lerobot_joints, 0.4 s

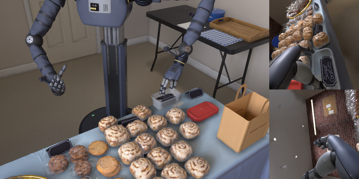R joints 31 29 -89 66 -123 -87 -57, 456 -98 238, -4 50 87, 100 8 0, 92, tips 15 -7 124, 21 100 125, 4 100 125, -12 101 122, -28 100 104. L joints 51 100 -109 118 16 -2 51, 274 408 107, -5 -3 -100, -90 43 3, 96, tips 15 13 122, 24 -106 124, 6 -106 126, -10 -40 65, -22 -39 59. Torso joints 778. Camera 1399 461 835, -81 -17 -55, -21 98 1
{"right_j1.pos": 30.9, "right_j2.pos": 28.6, "right_j3.pos": -89.4, "right_j4.pos": 66.5, "right_j5.pos": -122.7, "right_j6.pos": -87.4, "right_j7.pos": -56.9, "right_grip.pos": 95, "right_thumb_x.pos": 15.2, "right_thumb_y.pos": -6.7, "right_thumb_z.pos": 124.1, "right_index_x.pos": 21.0, "right_index_y.pos": 99.7, "right_index_z.pos": 125.4, "right_middle_x.pos": 4.0, "right_middle_y.pos": 100.2, "right_middle_z.pos": 125.3, "right_ring_x.pos": -12.5, "right_ring_y.pos": 100.6, "right_ring_z.pos": 121.6, "right_little_x.pos": -28.1, "right_little_y.pos": 100.5, "right_little_z.pos": 104.3, "left_j1.pos": 50.6, "left_j2.pos": 100.1, "left_j3.pos": -109.5, "left_j4.pos": 118.3, "left_j5.pos": 15.8, "left_j6.pos": -2.5, "left_j7.pos": 51.0, "left_grip.pos": 100, "left_thumb_x.pos": 15.2, "left_thumb_y.pos": 12.6, "left_thumb_z.pos": 122.5, "left_index_x.pos": 24.1, "left_index_y.pos": -106.2, "left_index_z.pos": 124.1, "left_middle_x.pos": 6.0, "left_middle_y.pos": -105.9, "left_middle_z.pos": 125.9, "left_ring_x.pos": -9.6, "left_ring_y.pos": -40.5, "left_ring_z.pos": 65.5, "left_little_x.pos": -21.6, "left_little_y.pos": -39.3, "left_little_z.pos": 59.3, "t1.pos": 777.8}

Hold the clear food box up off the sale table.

{"right_j1.pos": 30.9, "right_j2.pos": 28.6, "right_j3.pos": -89.4, "right_j4.pos": 66.6, "right_j5.pos": -122.6, "right_j6.pos": -87.3, "right_j7.pos": -56.9, "right_grip.pos": 96, "right_thumb_x.pos": 15.1, "right_thumb_y.pos": -6.2, "right_thumb_z.pos": 124.4, "right_index_x.pos": 21.1, "right_index_y.pos": 100.6, "right_index_z.pos": 125.2, "right_middle_x.pos": 4.0, "right_middle_y.pos": 100.0, "right_middle_z.pos": 125.3, "right_ring_x.pos": -12.5, "right_ring_y.pos": 100.4, "right_ring_z.pos": 121.6, "right_little_x.pos": -28.1, "right_little_y.pos": 100.9, "right_little_z.pos": 104.2, "left_j1.pos": 77.8, "left_j2.pos": 104.5, "left_j3.pos": -134.5, "left_j4.pos": 123.0, "left_j5.pos": 4.1, "left_j6.pos": -13.7, "left_j7.pos": 64.1, "left_grip.pos": 99, "left_thumb_x.pos": 14.7, "left_thumb_y.pos": 13.1, "left_thumb_z.pos": 122.8, "left_index_x.pos": 24.2, "left_index_y.pos": -106.0, "left_index_z.pos": 123.9, "left_middle_x.pos": 5.5, "left_middle_y.pos": -105.9, "left_middle_z.pos": 125.9, "left_ring_x.pos": -9.7, "left_ring_y.pos": -40.5, "left_ring_z.pos": 65.4, "left_little_x.pos": -21.5, "left_little_y.pos": -39.4, "left_little_z.pos": 59.3, "t1.pos": 777.3}
